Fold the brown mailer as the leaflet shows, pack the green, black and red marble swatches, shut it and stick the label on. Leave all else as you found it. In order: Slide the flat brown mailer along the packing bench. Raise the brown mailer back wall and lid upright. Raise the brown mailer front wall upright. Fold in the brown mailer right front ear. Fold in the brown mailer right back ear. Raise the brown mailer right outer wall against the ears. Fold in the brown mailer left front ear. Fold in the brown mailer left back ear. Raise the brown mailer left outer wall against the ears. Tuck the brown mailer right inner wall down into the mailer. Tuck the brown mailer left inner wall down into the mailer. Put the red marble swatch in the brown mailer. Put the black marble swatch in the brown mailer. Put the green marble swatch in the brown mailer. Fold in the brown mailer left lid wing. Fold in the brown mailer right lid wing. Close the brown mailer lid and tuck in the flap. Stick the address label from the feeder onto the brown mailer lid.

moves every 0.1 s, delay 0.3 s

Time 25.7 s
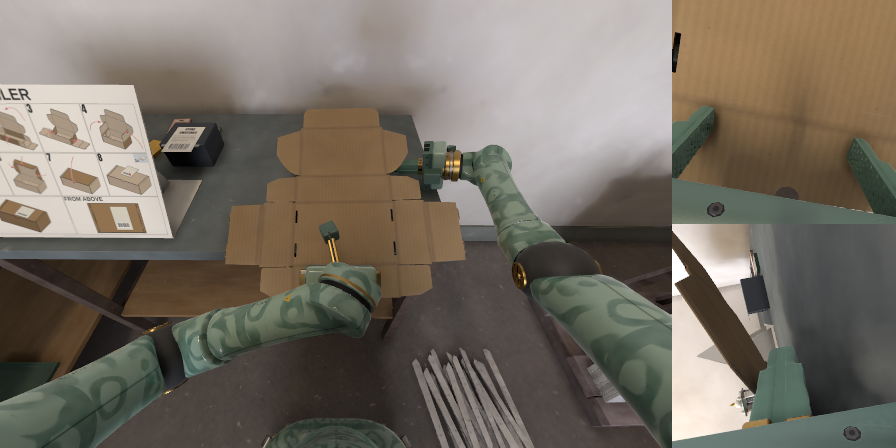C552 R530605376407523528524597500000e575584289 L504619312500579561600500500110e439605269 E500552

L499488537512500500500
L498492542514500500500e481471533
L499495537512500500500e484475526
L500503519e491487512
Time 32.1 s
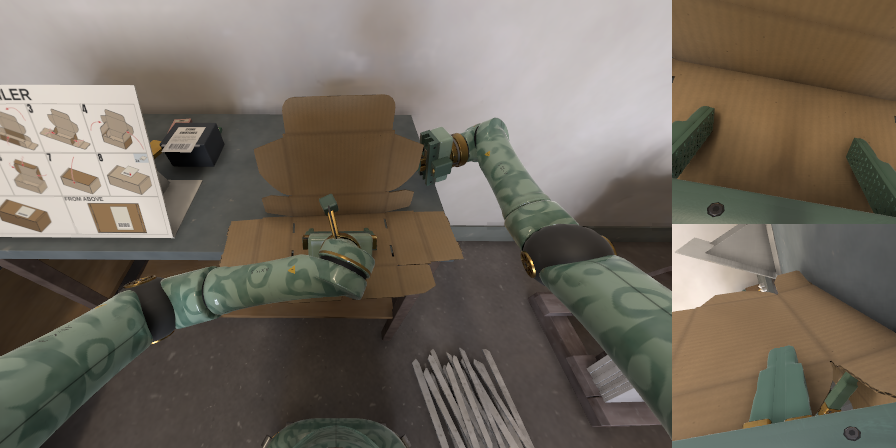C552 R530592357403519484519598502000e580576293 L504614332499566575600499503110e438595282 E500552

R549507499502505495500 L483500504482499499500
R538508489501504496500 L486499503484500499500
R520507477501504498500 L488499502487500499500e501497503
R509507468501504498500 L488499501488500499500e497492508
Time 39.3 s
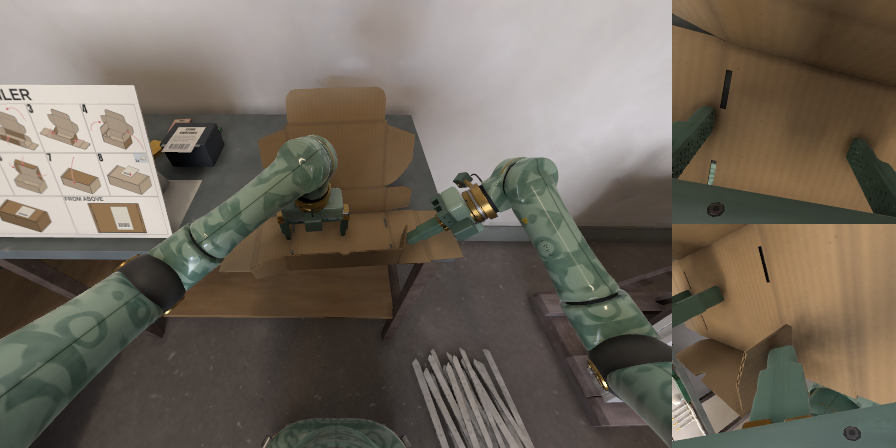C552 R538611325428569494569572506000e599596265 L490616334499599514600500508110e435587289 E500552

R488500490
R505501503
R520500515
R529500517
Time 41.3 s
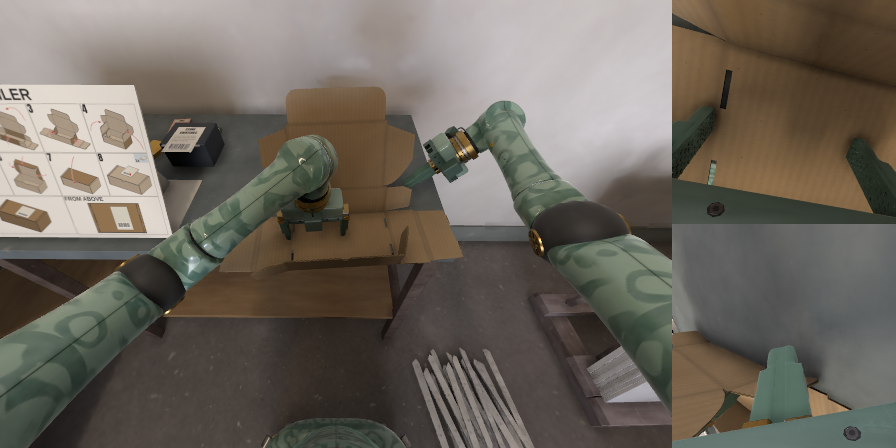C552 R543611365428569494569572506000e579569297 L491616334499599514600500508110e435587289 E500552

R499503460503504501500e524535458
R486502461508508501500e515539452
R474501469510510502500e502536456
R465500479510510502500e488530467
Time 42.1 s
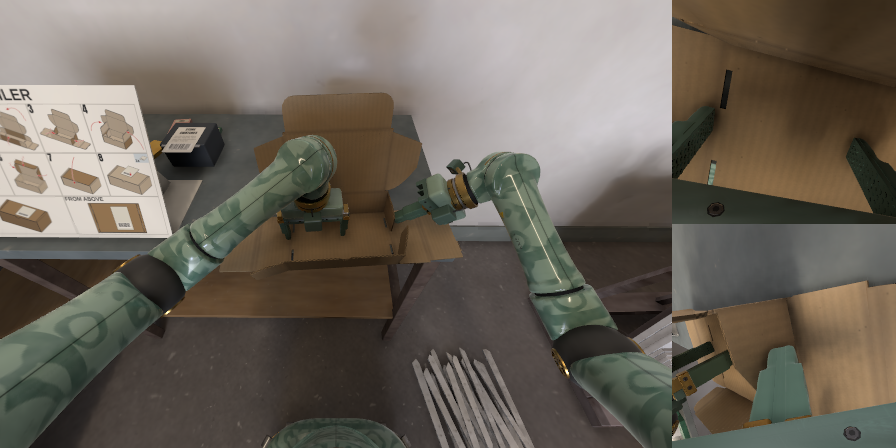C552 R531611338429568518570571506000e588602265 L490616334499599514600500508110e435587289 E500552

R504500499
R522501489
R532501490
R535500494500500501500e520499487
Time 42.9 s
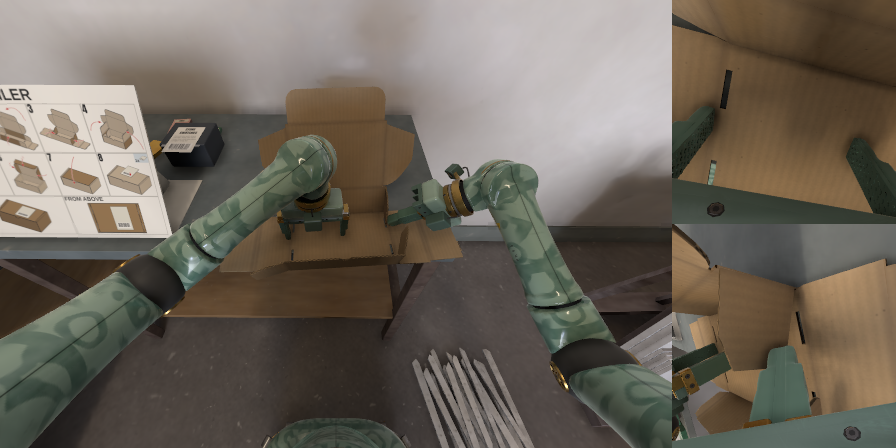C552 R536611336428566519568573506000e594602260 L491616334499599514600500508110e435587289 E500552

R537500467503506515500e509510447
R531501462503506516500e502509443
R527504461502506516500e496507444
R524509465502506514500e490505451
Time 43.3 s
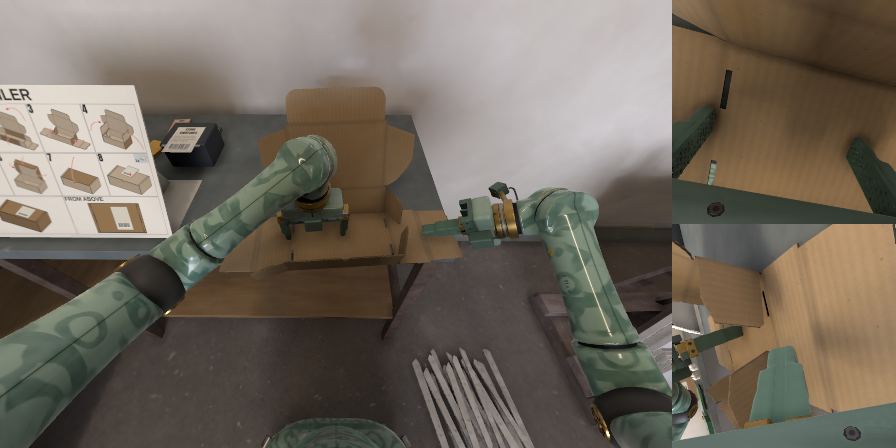C552 R551610328420554526557582504000e600604246 L490616334499599514600500508110e435587289 E500552

R513526478501503509500e484507470
R501542495e480510493
R496535513500500501500
R495517525
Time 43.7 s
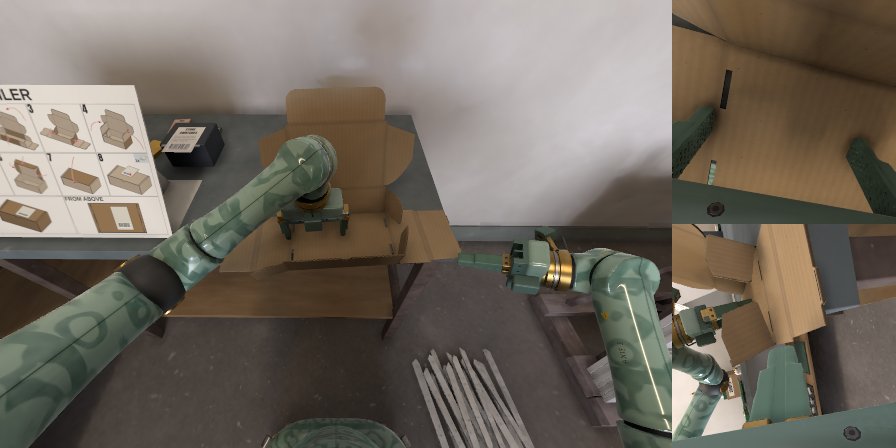C552 R565613310413532537536593503000e597608220 L490616334499599514600500508110e435587289 E500552

R497505520
R499501508
hold
hold
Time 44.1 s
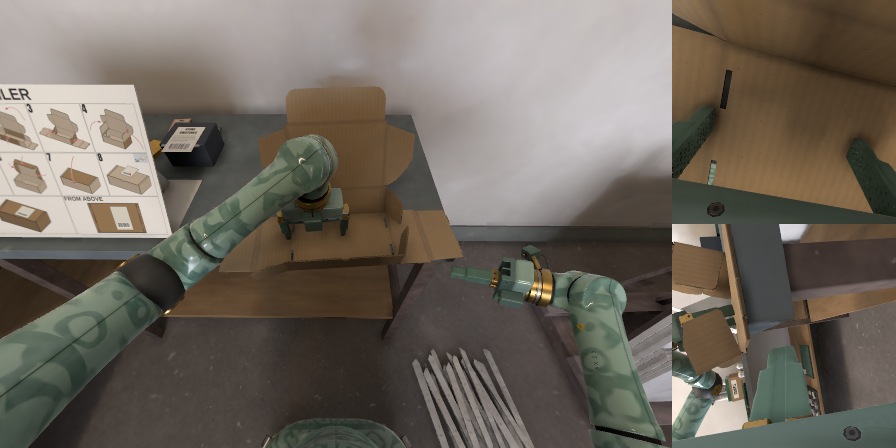C552 R564625316412530537533594504000e593611227 L490616334499599514600500508110e435587289 E500552

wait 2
R500500501
hold
R500501501
hold
R500500501
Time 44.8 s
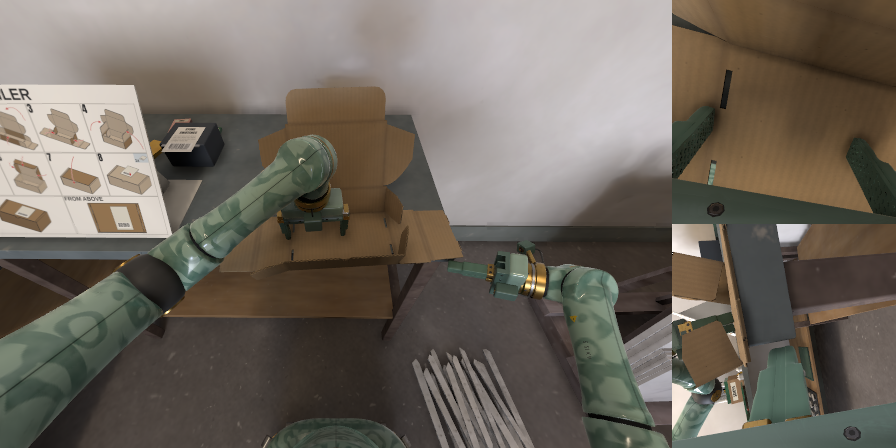C552 R564625317412530537534594503000e593611227 L490616334499599514600500508110e435587289 E500552

hold
R500493502
R500479505
R498467507501497498500e514493510
R494459507504492493500e520488519
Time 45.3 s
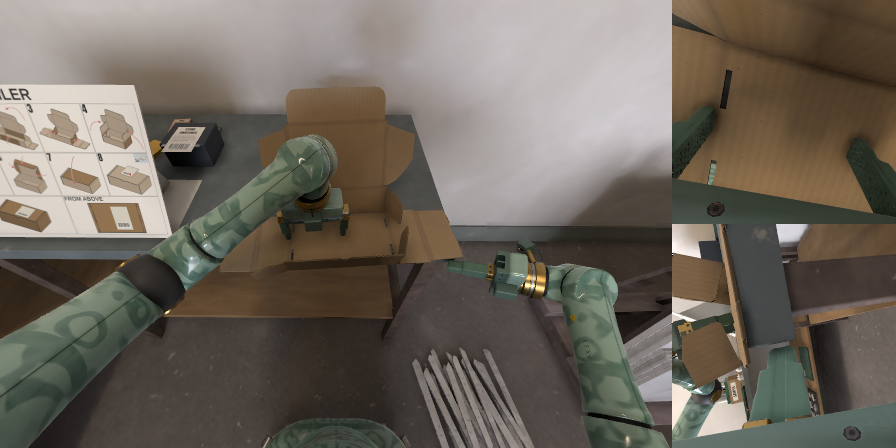C552 R564625317412530537534594503000e593610227 L490616334499599514600500508110e435587289 E500552

R488453511507488491500e523484529
R481458511507486490500e520483537
R475464513507486490500e513484540
R469469513507486490500e506484543
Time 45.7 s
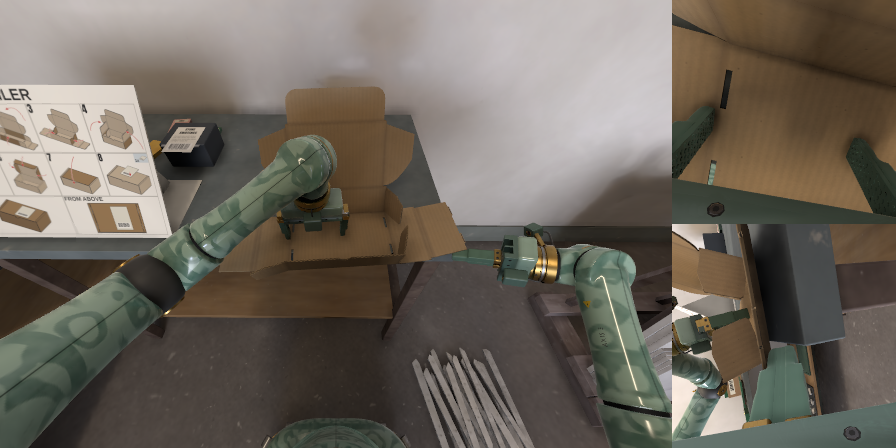C552 R563612319412534533539592508000e599607232 L490616334499599514600500508110e434587289 E500552

R466475512506486490500e499484543
R464481512506487490500e492485543
R463487511507487490500e487487541
R464493508507486490500e484488536
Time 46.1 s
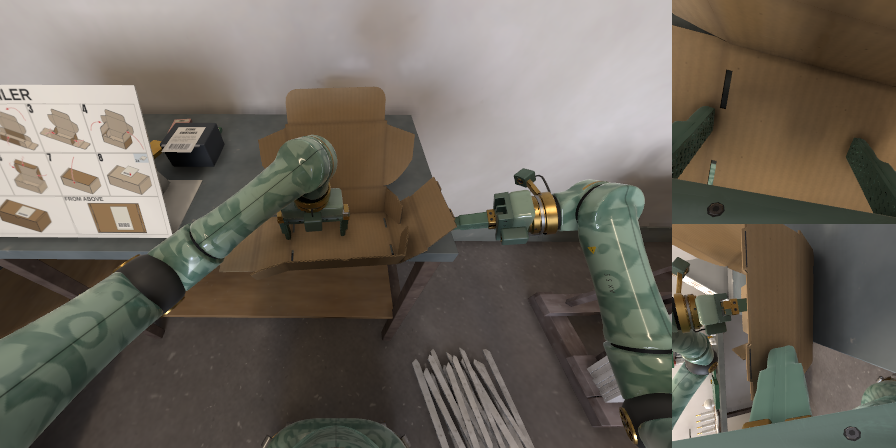C552 R550595325413547516550582528000e605598254 L490616334499599514600500508110e435587289 E500552

R476495507507486489500e488485532
R497492507507487489500
R513487506506487490500
R518484506506487490500
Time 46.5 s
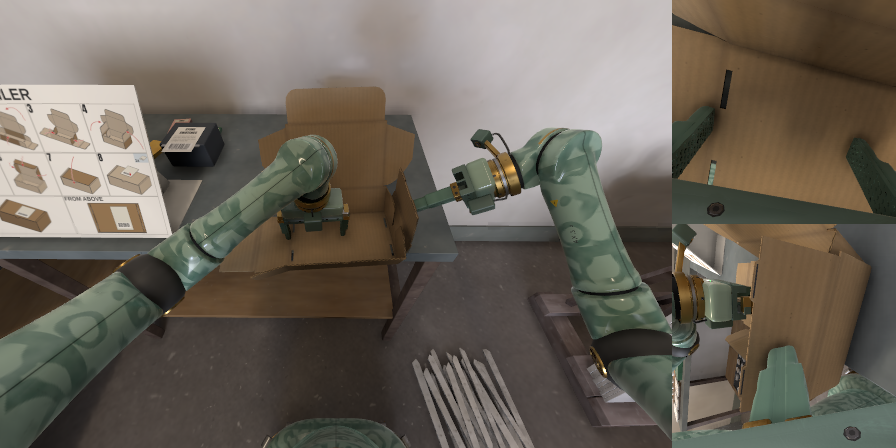C552 R535590329420560503554569547000e600592271 L491616334499599514600500508110e435587289 E500552

R514483506507487490500
R507482505507486489500
R500484504506486489500
R497489502506486489500
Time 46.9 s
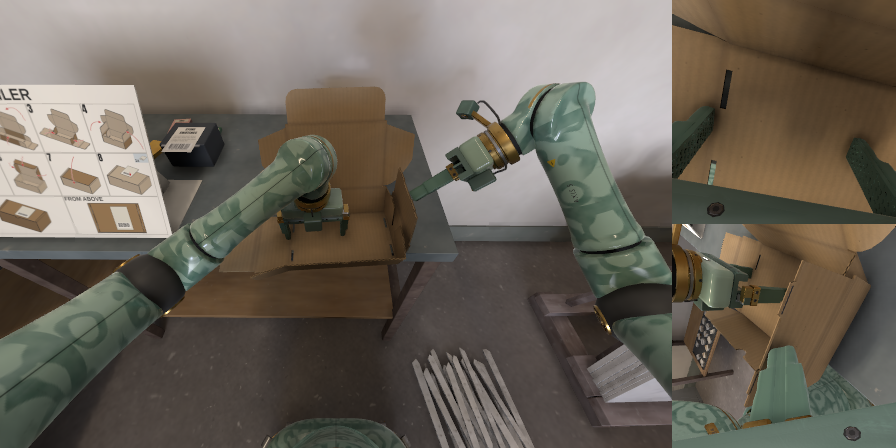C552 R540584332431572495553555565000e603579280 L490616334499599514600500508110e435587289 E500552

R496496500506487490500
R495502500507487490500
R494506500507486489540
R495508500506486489540e493488509
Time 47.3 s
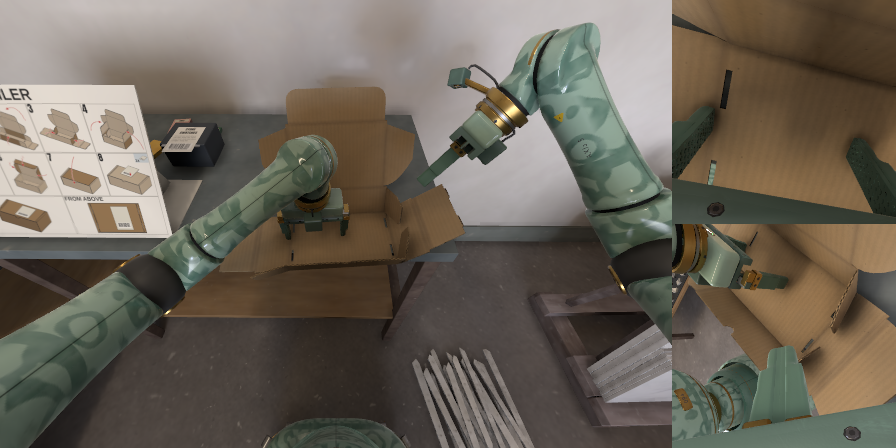C552 R540578333444582489546541578000e602570286 L491616334499599514600500508110e435587289 E500552

R495510501506487490540e495488507
R496512501507487490540e496490506
R496514500507486489540e495492506
R497515500507486489539e493496505
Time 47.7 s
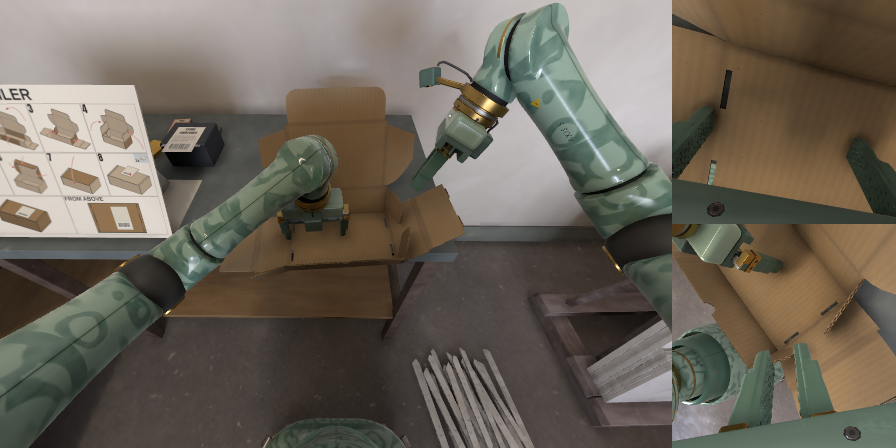C552 R538580333461591488533526590034e599565291 L491616334499599514600500508110e435587289 E500552

R498515500507487489500e494496504
R498516500506487490500e494498504
R499517501506486490500
R500517501506486489500e494502503
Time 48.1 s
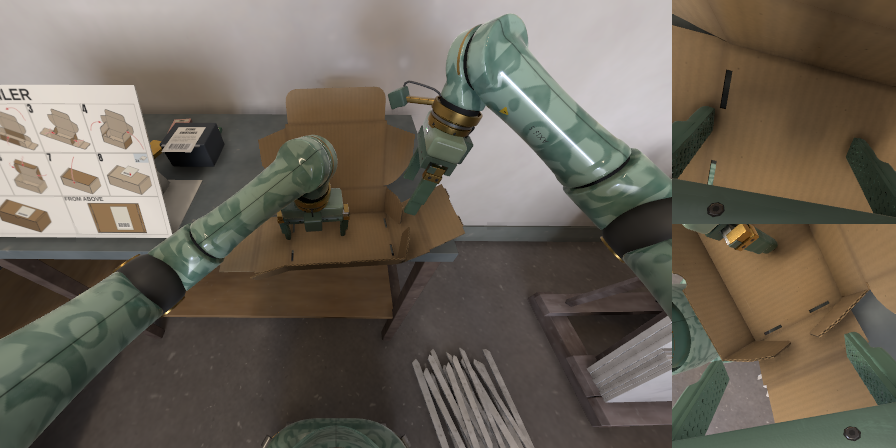C552 R536587333481598492514511598110e596561294 L491616334499599514600500508110e435587289 E500552

R500514500505489491500e497498502
R500507500503495496500
hold
R500500501
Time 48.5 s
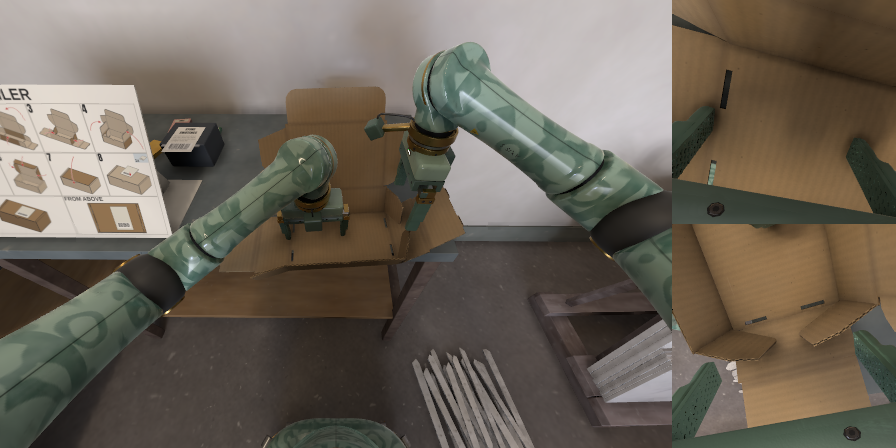C552 R535594333498600499494501600110e593561295 L491616334499599514600500508110e435587289 E500552

hold
R500503500
R501510500
R501515500
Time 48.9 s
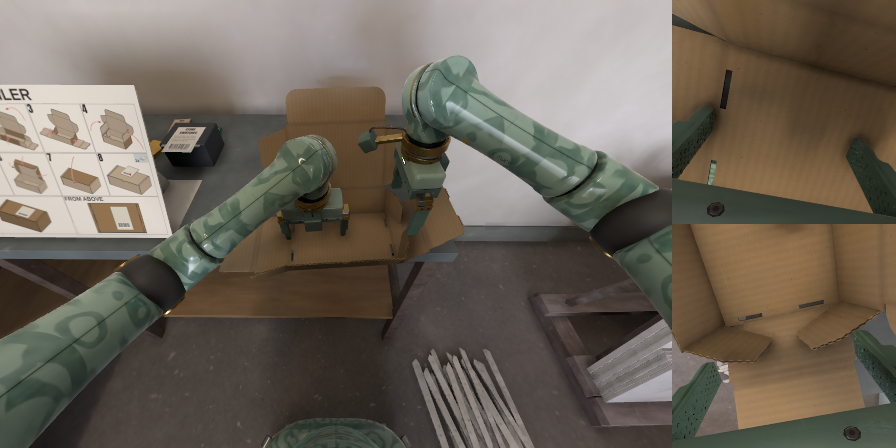C552 R536595333500600501492499600110e593561295 L490616334499599514600500508110e435587289 E500552

R501514500
R500511500
R500510500
R500511500
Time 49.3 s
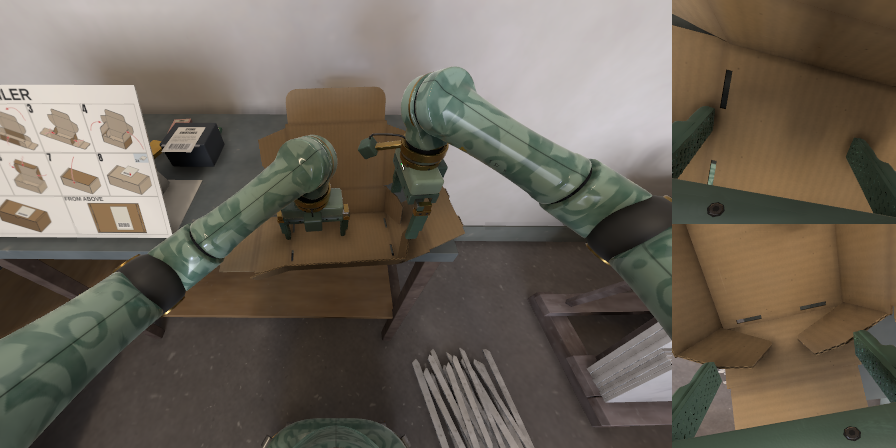C552 R536599333500600501492499600110e593564294 L490616334499599514600500508110e435587289 E500552

hold
hold
hold
R499509500500500500500
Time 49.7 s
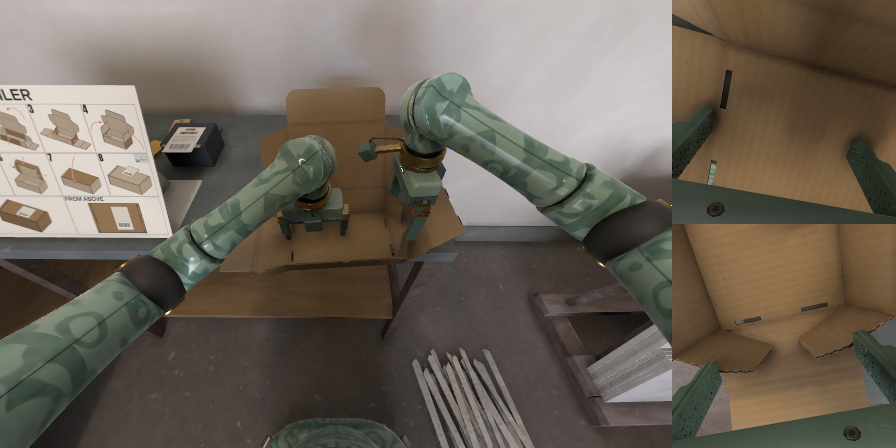C552 R536600333500600499492501600109e593564294 L491616334499599514600500508110e435587289 E500552

R498509500499500500500
R495509499
R491509499
R487509498
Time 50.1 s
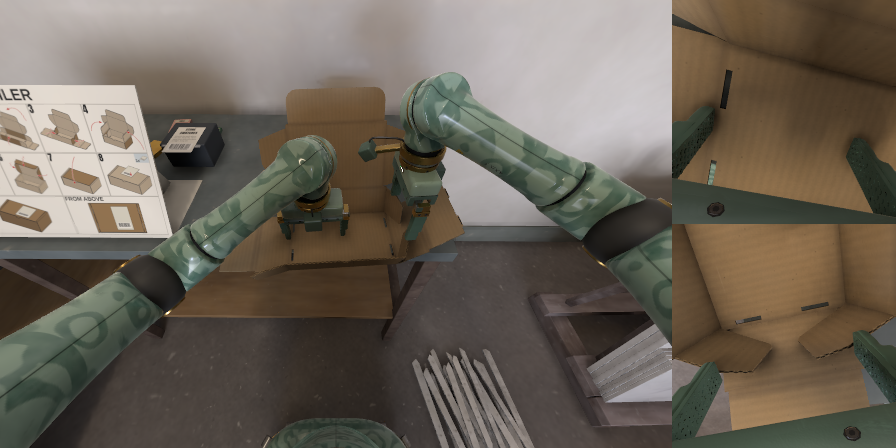C552 R536600333500600498492502600109e593564295 L490616334499599514600500508110e435587290 E500552

R486509498
hold
R497510499
hold
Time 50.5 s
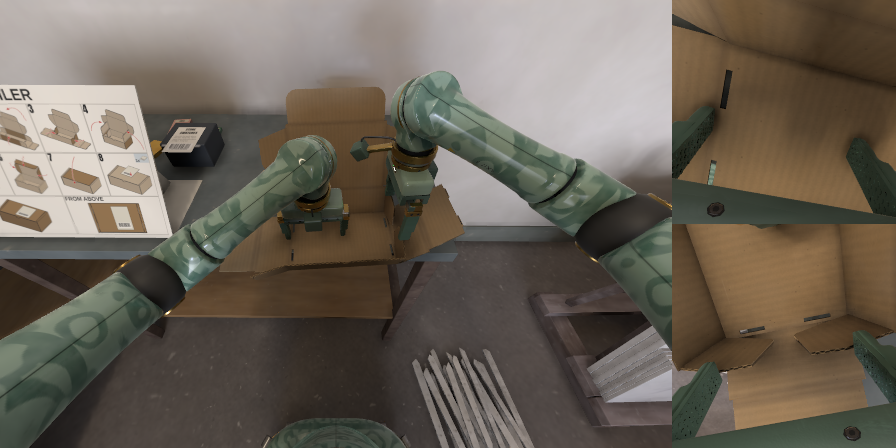C552 R531600333500600497491503600109e590563296 L491616334499599514600500508110e435587289 E500552

R500509500
hold
L500505499
R501509500500500500500 L500491499e492486509
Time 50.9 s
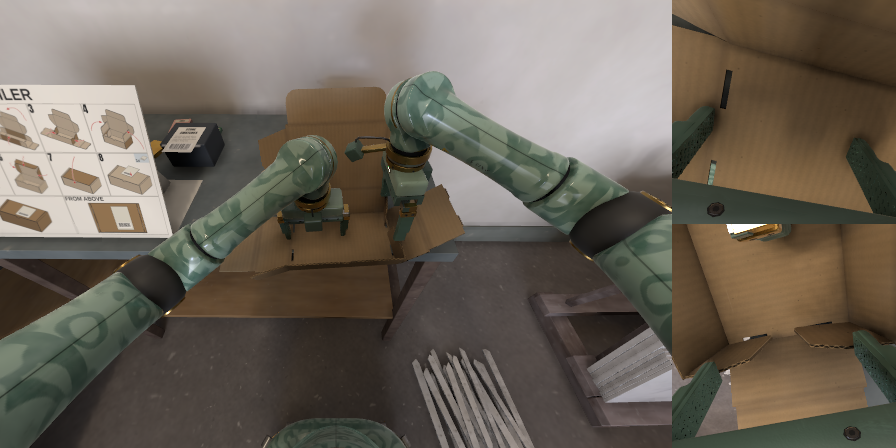C552 R531600332500600497491503600109e589563297 L491616334499599514600500508110e435587289 E500552

R501509500499500499500 L500473499500500499460e483469519
L498457496502500493460
L496453489502500486460
L494459482502500484460
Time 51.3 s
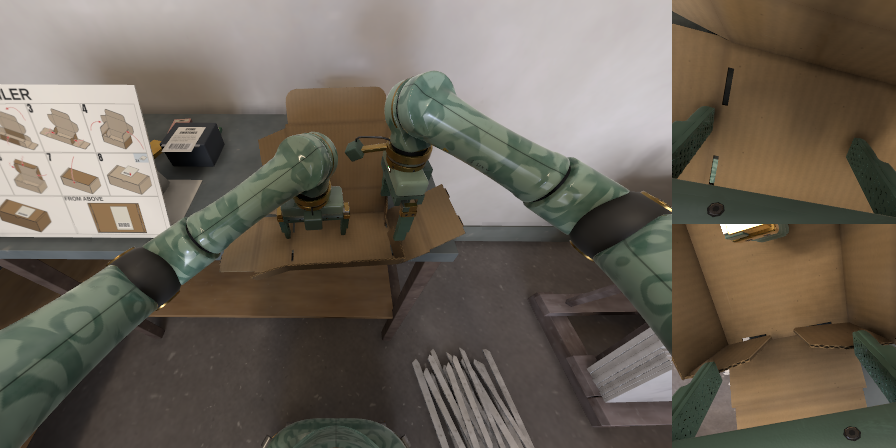C552 R531600332500600497491503600109e589563296 L491613333499599514600500508108e433585291 E500552

L493468476502500484460e471503489
L492482469501500483466e472517479
L491494463500500482500e472526470
L490499460498501482500e472530464
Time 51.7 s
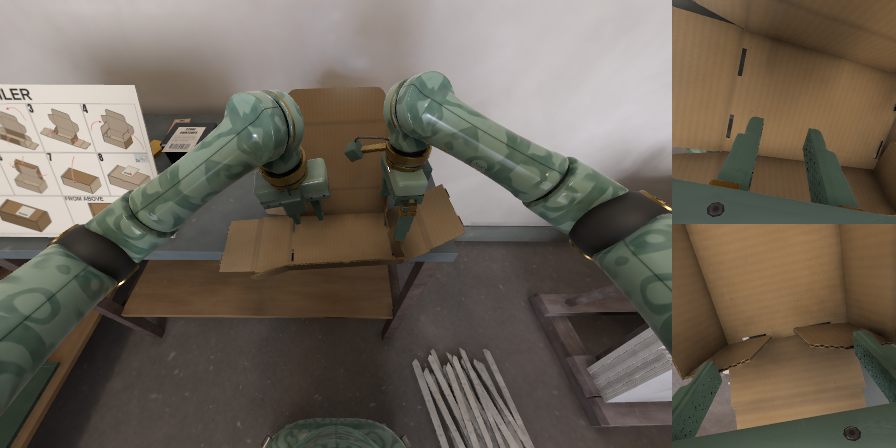C552 R531600333500600497491503600109e589563296 L488595327518597517598480508026e421575294 E500552

L490500460497502483500e475529460
L492502469498502486500e482526461
L494504479499502488500e490523464
L495505483499502489500e494522464
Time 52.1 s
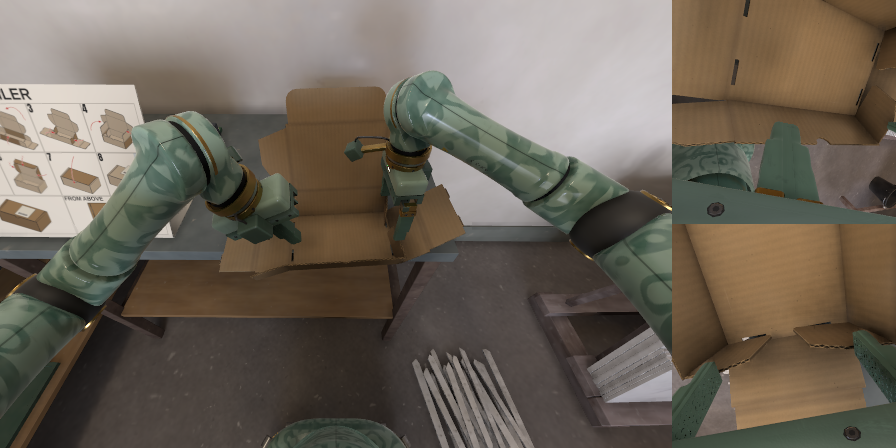C552 R531600332500600497491503600109e589563296 L484591308547587515587452507000e406588278 E500552

L495506484499502489500
L495509486498502489500
L494513487497502490500
L494515487497502490500
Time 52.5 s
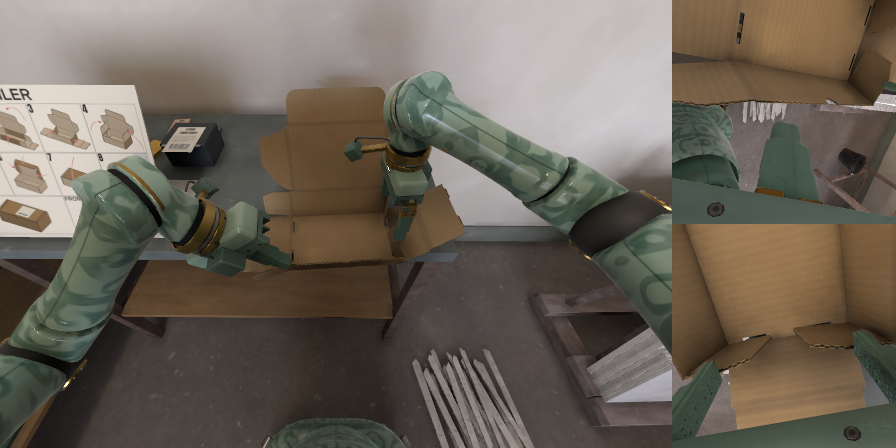C552 R531600333500600497491503600109e589563297 L481593299562578513578437505000e403598262 E500552

L493518488498502491500
L487527492501498495500e510516450
L480533498504494499500e515515448
L482524513504495501500e511508476
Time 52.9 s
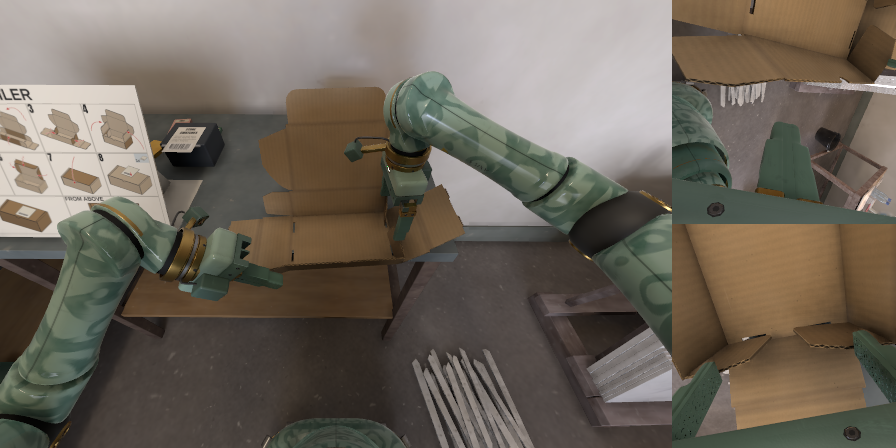C552 R531600333500600497491503600109e589563297 L478599293573568508567426505000e403605243 E500552

L487510530503497502500e505502511
L489502539500500502500e497495534
L492500540496503502500e494490544
L502500541495505502500e501489551
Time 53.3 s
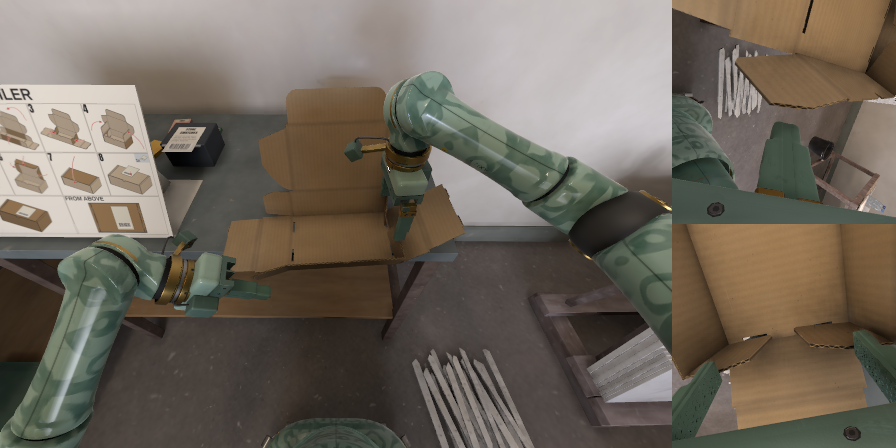C552 R531600333501600497491503600109e589563297 L471609297573566516566425505000e407609230 E500552

L515500539495505502500e511491550
L528500530497503501500e521496539
L536500518e527501525
L536499505e526504512
